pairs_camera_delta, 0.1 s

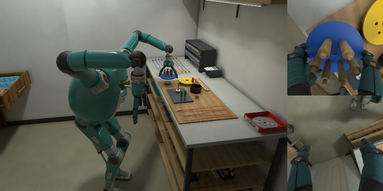R -19 70 955, 2 89 45, 21 -44 87, 126, tips 0 -75 146, 12 74 147, -12 74 147. L 216 -172 1886, 3 89 45, 93 14 -35, 126, tips 0 76 145, 12 -76 145, -12 -76 145. Base. Camera 785, -2 -89 -45

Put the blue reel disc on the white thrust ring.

R: position x=+0 y=+0 z=+0 | L: position x=+4 y=-28 z=-32 rotation rx=+0.0 ry=+0.0 rz=+0.1 grip=-6 thumb thumb_x=+0 thumb_y=-20 thumb_z=+6 index index_x=+0 index_y=+16 index_z=+5 middle middle_x=+0 middle_y=+16 middle_z=+5 | base forward=+0 left=+0 turn_left=+0.0
